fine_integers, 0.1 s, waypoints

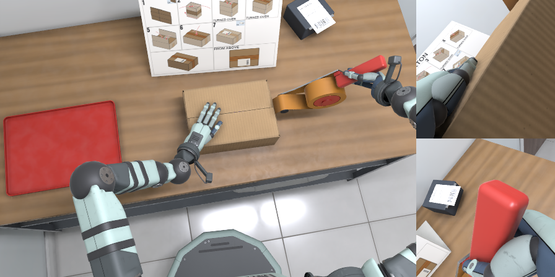R 601 -361 270, 53 70 -47, 35 -69 -64, 14, tips 15 22 104, 20 45 104, 5 51 105, -10 46 101. L 542 24 57, 38 -22 -90, -77 46 -44, 24, tips 43 -88 63, 23 -120 82, 4 -129 86, -15 -122 82. Base. Camera 213 64 1222, 25 -3 -97, -11 -99 1
60126,-36128,27017,-21724,-1290,-8528,1375,1483,2192,10386,1967,4544,10420,452,5111,10500,-973,4599,10130,54166,2446,5653,-14093,24822,-5655,2384,4267,-8802,6272,2265,-12029,8187,391,-12862,8599,-1473,-12193,8159,0,0,0

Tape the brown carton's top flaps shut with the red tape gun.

59583,-33904,29984,-23791,-2843,-8632,76,1885,4877,9370,1645,3048,9692,430,3626,9786,-981,4332,10041,53778,2871,4424,-14055,25235,-5085,910,4152,-8797,6336,2265,-11629,8487,455,-11828,9575,-1469,-12105,8261,-20,-20,3
